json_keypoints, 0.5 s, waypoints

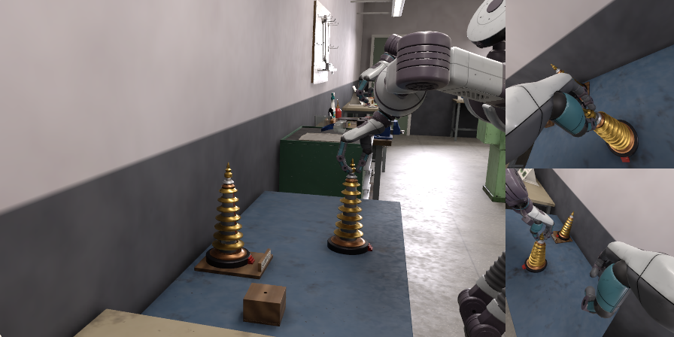R 506 -194 470, 2 2 -100, 83 55 3, 13, tips 24 35 133, 26 81 136, 9 54 93. L 541 146 281, 3 1 -100, -96 -29 -3, 14, tips 21 -42 153, 33 -79 154, 9 -73 154. Base. Camera 464 1707 603, 26 -94 -21, -96 -26 1
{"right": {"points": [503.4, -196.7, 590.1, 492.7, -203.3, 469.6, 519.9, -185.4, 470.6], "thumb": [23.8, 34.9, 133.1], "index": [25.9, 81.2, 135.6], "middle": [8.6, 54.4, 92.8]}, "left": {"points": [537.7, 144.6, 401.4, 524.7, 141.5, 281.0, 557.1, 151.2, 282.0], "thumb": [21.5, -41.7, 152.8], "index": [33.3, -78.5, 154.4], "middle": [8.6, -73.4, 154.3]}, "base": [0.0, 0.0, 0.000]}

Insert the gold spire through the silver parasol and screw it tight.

{"right": {"points": [503.7, -195.4, 589.6, 492.4, -202.8, 469.2, 520.4, -184.1, 470.1], "thumb": [23.8, 34.8, 133.1], "index": [25.9, 81.2, 135.5], "middle": [8.6, 54.4, 93.0]}, "left": {"points": [537.3, 147.8, 401.4, 531.3, 150.6, 281.1, 550.2, 144.2, 281.7], "thumb": [22.9, -55.7, 148.3], "index": [32.3, -71.2, 152.5], "middle": [8.3, -67.2, 151.9]}, "base": [0.0, -0.2, 0.000]}
